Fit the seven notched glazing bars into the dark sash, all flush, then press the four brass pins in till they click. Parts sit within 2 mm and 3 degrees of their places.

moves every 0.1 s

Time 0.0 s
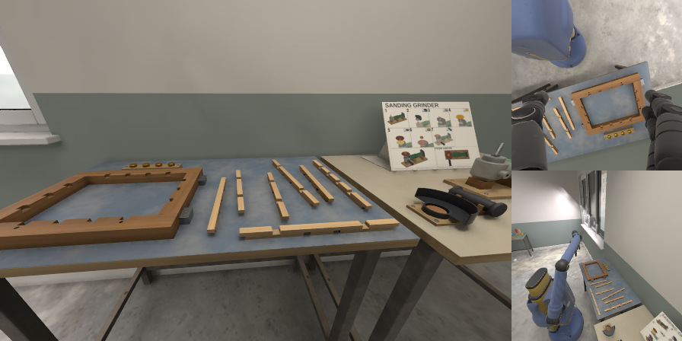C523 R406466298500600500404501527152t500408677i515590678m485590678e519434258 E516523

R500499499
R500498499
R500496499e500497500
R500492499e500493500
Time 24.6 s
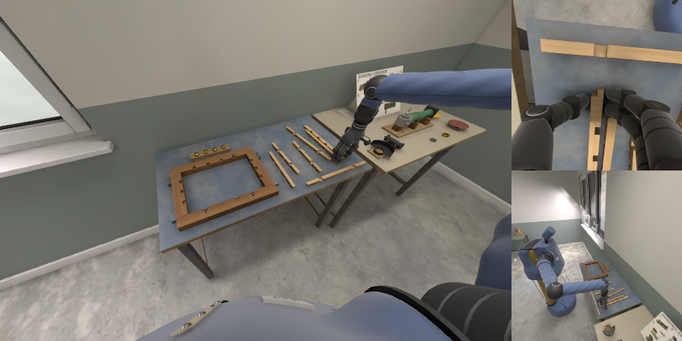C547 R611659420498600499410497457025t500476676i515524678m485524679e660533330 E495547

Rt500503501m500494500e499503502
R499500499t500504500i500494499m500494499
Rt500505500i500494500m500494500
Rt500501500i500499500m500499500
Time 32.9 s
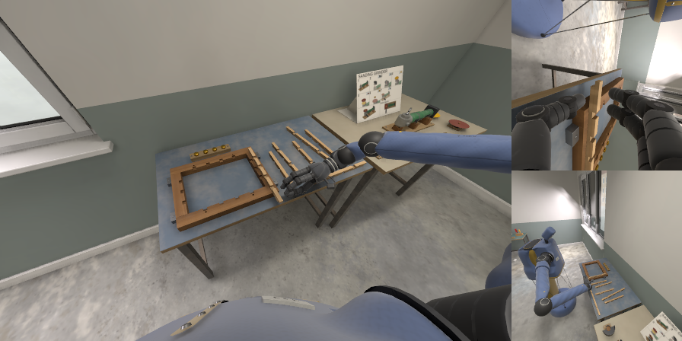C547 R531645354418545466459411481036t500470676i515529678m485529678e676559309 E495547

R503473500
R500480499
hold
hold
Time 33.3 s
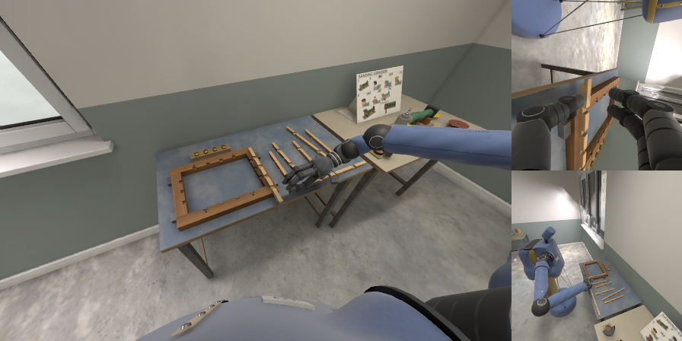C547 R531639354418546466459411480036t500470676i515529678m485529678e678557306 E495547

hold
R497492502501500498500t500504500i500495500m500495500
R494486505502500495500e497489507
R486487513504500488500t500504500i500495500m500495500e487482522
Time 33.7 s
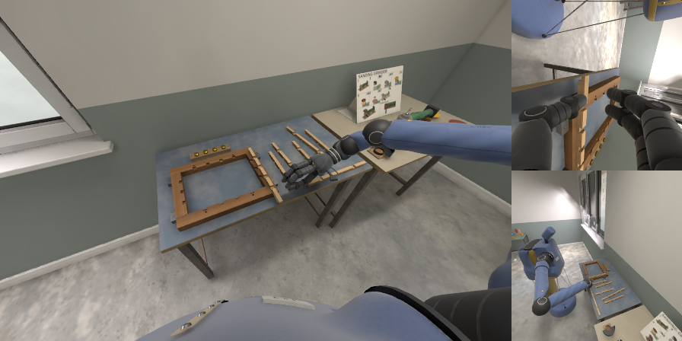C547 R530637356420550467454414479029t500473676i515525678m485525678e677556308 E495547

R478492522507500481500i500498500m500498500e477477539
R474495526509500476500t500509497i500493498m500493498e468471550
R474495526511500473500t500502500i500498500m500498500
R475496524511500473500t500507498i500494498m500494498e455469556
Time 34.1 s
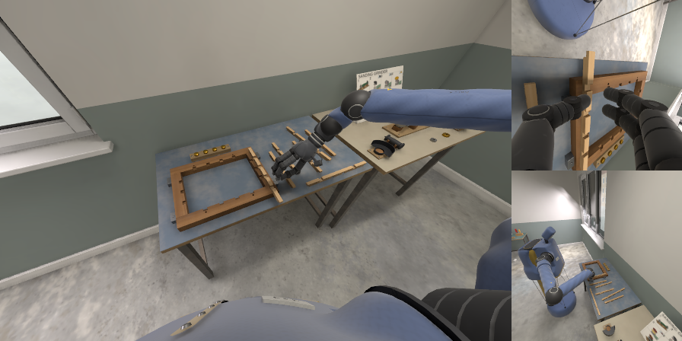C547 R521636367442578476429437469019t500478675i515520677m485520677e664544327 E495547

R476497521510500475500t500497502i500503501m500502501e449470554
R478498519510500477500i500503501e445468550
R479499519509500478500e441466547
R480501519509501478500e435468545
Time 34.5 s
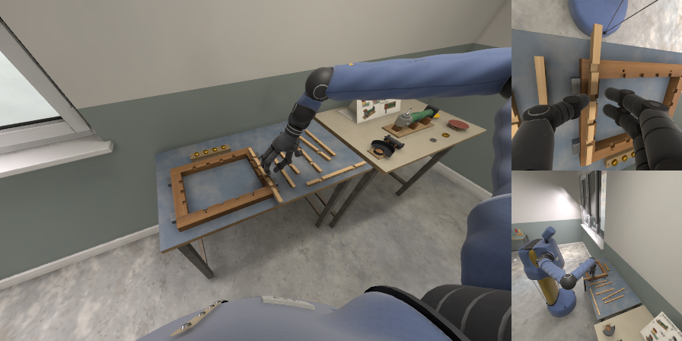C547 R513636376469594487414467462023t500476677i515522678m485522678e642531347 E495547

R479505519509501479500m500501500e432471542
R479508518508500480500
R481510516507500483500
R487509512505500489500
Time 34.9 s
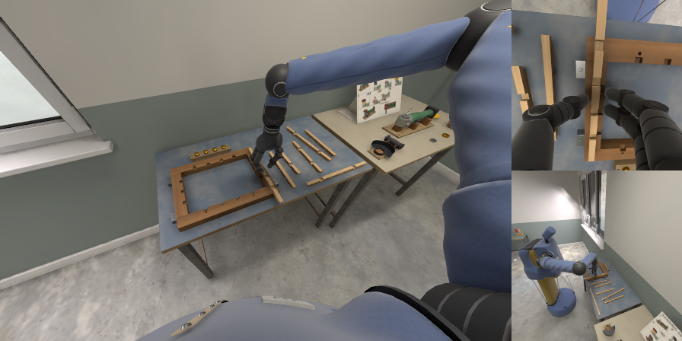C547 R506640383494600497408494460024t500476677i515522678m485522678e614521363 E495547

R493507507503500494500
R498503501
R498500499
hold
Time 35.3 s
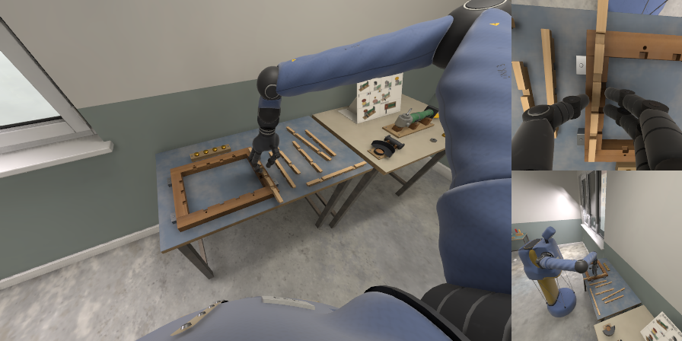C547 R505642385497600499408497460024t500476677i515522678m485522678e608520365 E495547

hold
R499505499
R499511499500501499500
R499515500
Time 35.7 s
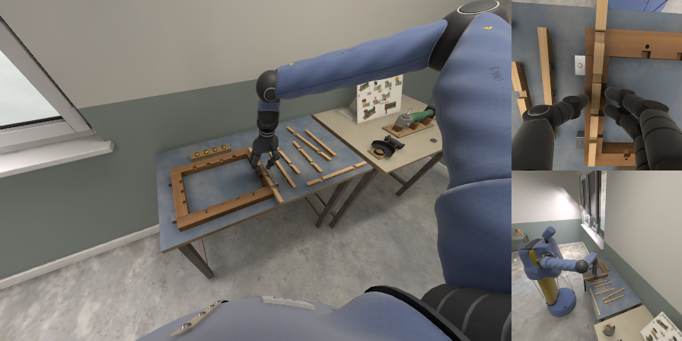C547 R505644385498600499408498461024t500476677i515522678m485522678e607522366 E495547

R499514500500500500500
R499511498
R499507498
R499503499e500500500
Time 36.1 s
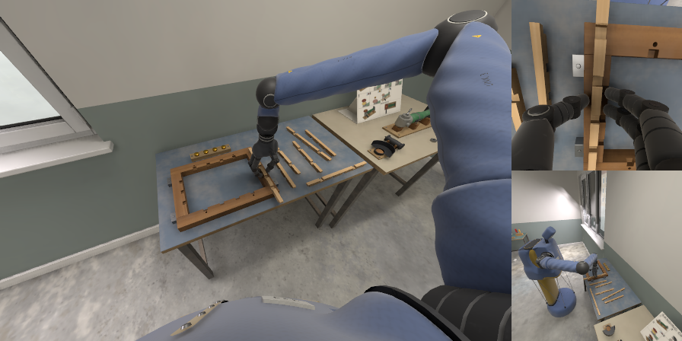C547 R505650385498600498408497461024t500476677i515522678m485522678e606525367 E495547

Re499500500
hold
hold
R500498498
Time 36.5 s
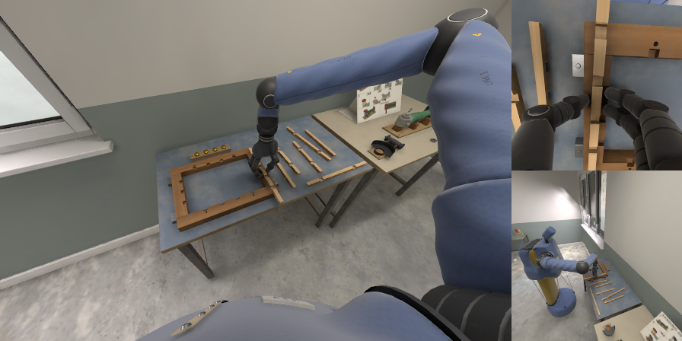C547 R505650385498600499408497461024t500476677i515522678m485522678e606525367 E495547

R500497498
hold
hold
R499498499
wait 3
Rt500505500i500495500m500495500
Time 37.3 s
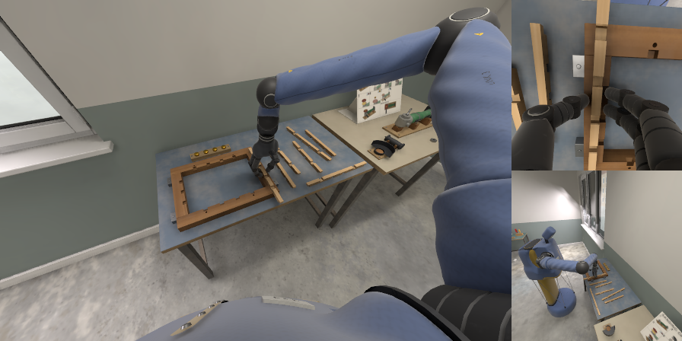C547 R505649385498600499408497461024t500476677i515522678m485522678e606524367 E495547

hold
Rt500505500i500495500
Rt500505500i500495500m500495500
Rt500501500i500495500m500495500
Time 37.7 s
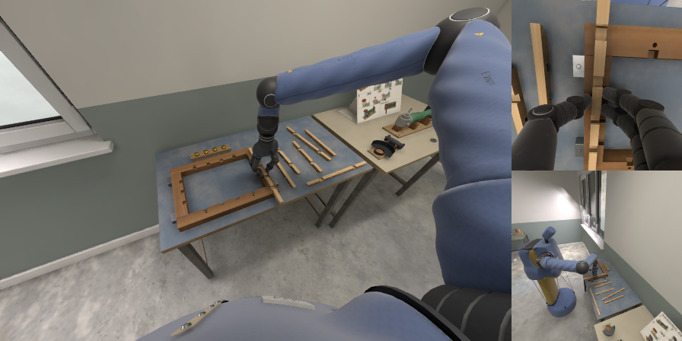C547 R505649385498600499408497461013t500481677i515517679m485517678e606524367 E495547

Rt500501500i500499500m500499500
Rt500512495i500492497m500492497
Rt500524489i500484493m500484493
Rt500531483i500477489m500478489
Rt500529484
